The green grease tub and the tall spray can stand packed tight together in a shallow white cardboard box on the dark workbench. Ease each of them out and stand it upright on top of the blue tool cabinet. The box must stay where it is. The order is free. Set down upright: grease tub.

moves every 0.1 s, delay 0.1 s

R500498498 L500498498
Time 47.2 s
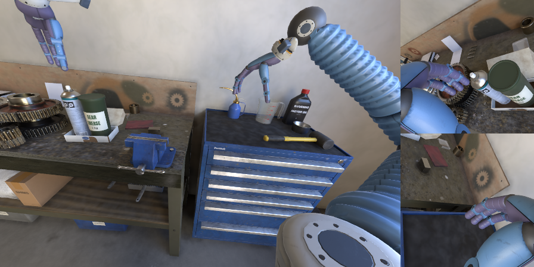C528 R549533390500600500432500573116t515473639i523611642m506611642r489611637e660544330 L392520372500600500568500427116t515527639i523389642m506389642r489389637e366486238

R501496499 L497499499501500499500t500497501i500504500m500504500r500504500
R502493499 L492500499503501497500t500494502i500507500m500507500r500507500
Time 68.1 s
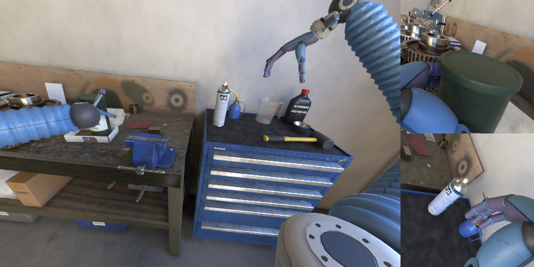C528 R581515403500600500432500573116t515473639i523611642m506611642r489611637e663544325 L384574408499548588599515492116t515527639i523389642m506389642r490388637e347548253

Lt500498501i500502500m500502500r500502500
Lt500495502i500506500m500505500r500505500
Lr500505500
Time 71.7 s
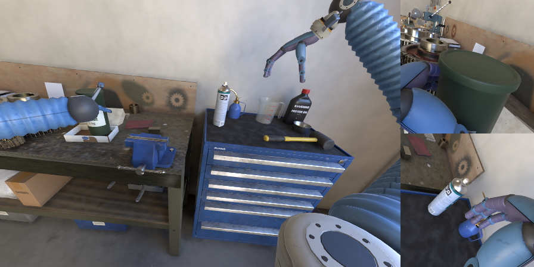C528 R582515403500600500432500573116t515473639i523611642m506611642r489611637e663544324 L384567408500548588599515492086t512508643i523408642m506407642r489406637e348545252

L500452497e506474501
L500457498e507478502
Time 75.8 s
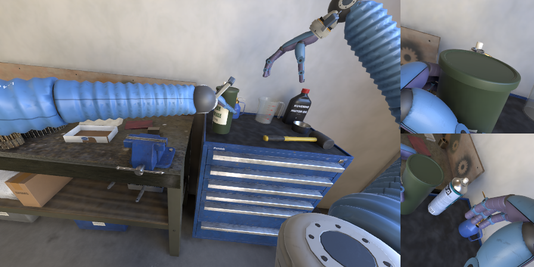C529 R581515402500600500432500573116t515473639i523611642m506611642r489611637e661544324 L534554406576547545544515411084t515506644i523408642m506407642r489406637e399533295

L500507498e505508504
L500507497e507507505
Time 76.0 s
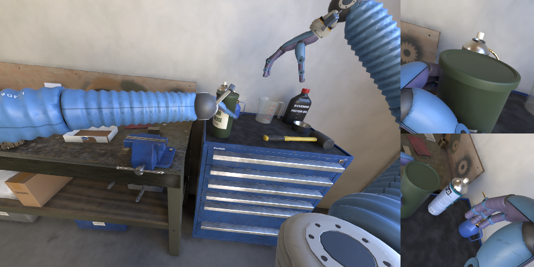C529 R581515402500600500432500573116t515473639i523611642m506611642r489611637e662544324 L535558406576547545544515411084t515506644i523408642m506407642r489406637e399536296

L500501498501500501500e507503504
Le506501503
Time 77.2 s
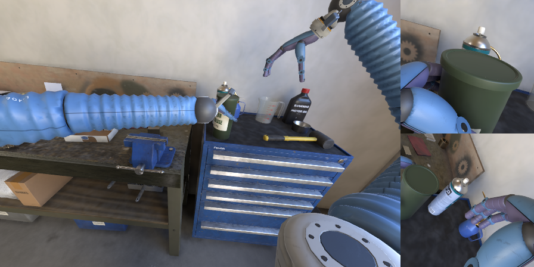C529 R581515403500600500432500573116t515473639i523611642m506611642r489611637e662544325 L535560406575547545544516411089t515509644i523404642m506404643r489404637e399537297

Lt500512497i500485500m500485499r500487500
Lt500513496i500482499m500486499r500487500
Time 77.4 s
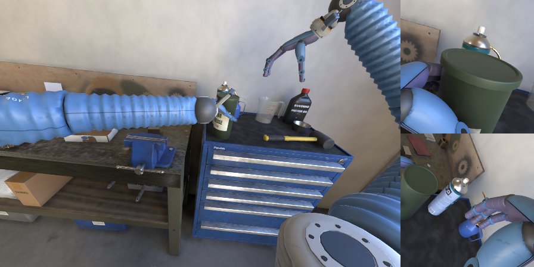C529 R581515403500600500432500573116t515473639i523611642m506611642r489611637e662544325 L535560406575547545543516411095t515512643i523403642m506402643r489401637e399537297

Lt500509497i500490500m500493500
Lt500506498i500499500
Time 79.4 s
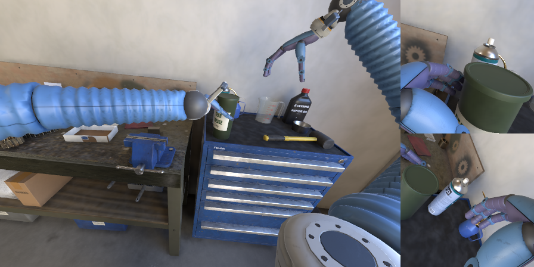C529 R581515402500600500432500573116t515473639i523611642m506611642r489611637e662544325 L525554400575547546544516411116t515527639i523389642m506389642r489389638e392534292

L463463476e472474473
L468461479e478474475
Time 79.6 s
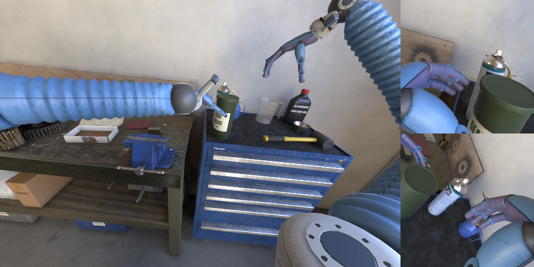C528 R581515403500600500432500573116t515473639i523611642m506611642r489611637e662544325 L517548396575547546544516412116t515527639i523389642m506389642r489389638e384530286

L475462484e486474479
L482469489e491479484
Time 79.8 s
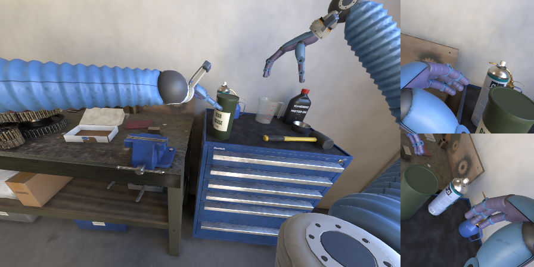C528 R581515403500600500432500573116t515473639i523611642m506611642r489611637e662544325 L511540392575547546544516411116t515527639i523389642m506389642r489389638e379524280

L489479492e496485490
L494488494e499491495
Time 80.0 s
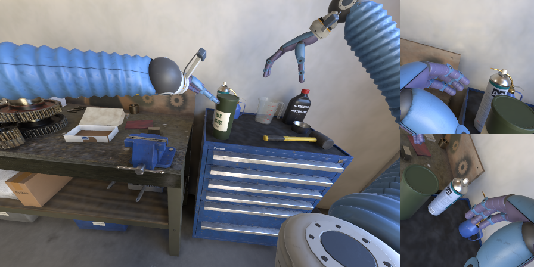C528 R581515403500600500432500573116t515473639i523611642m506611642r489611637e662544325 L507535390575547546544516411116t515527639i523389642m506389642r489389638e376519276

L498494496e501498500
Le503501503
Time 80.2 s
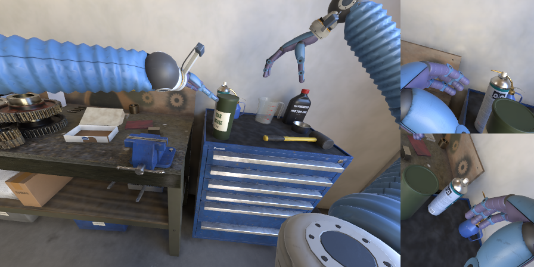C528 R581515403500600500432500573116t515473639i523611642m506611642r489611637e662544325 L507533389575547545544516411116t515527639i523389642m506389642r489389638e375516274

L500498499
hold
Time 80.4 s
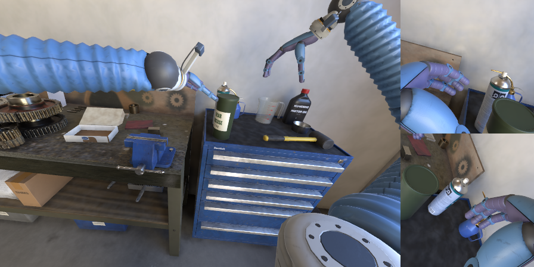C528 R581515403500600500432500573116t515473639i523611642m506611642r489611637e662544325 L507533389575547545544516411116t515527639i523389642m506389642r489389638e375516274

hold
hold
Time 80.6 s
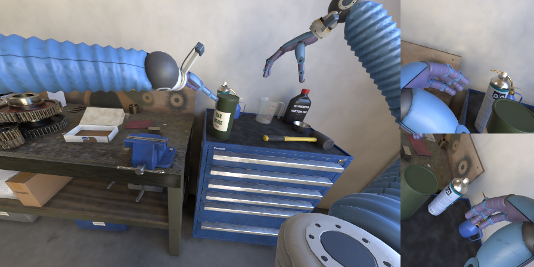C528 R581515403500600500432500573116t515473639i523611642m506611642r489611637e662544325 L507533389575547545544516411116t515527639i523389642m506389642r489389638e375516274

hold
hold
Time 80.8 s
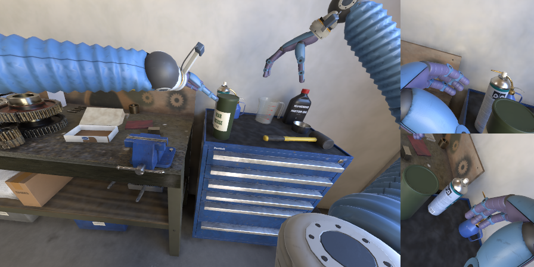C528 R581515403500600500432500573116t515473639i523611642m506611642r489611637e662544325 L507533389575547545544516411116t515527639i523389642m506389642r489389638e375516274

hold
hold
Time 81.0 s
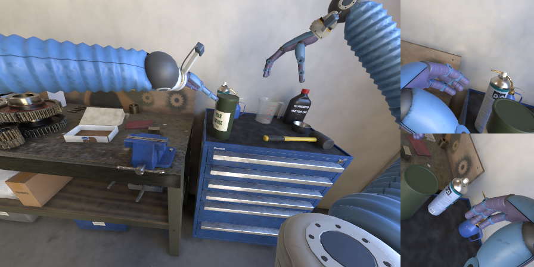C528 R581515403500600500432500573116t515473639i523611642m506611642r489611637e662544325 L507533389575547545544516411116t515527639i523389642m506389642r489389638e375516274

hold
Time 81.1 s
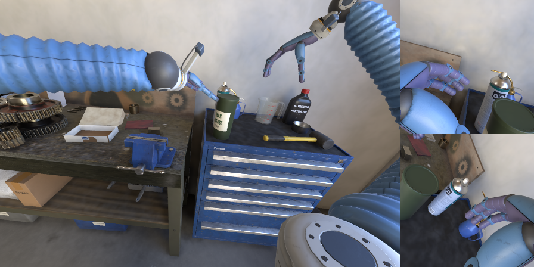C528 R581515403500600500432500573116t515473639i523611642m506611642r489611637e662544325 L507533389575547545544516411116t515527639i523389642m506389642r489389638e375516274

hold
hold
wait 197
done
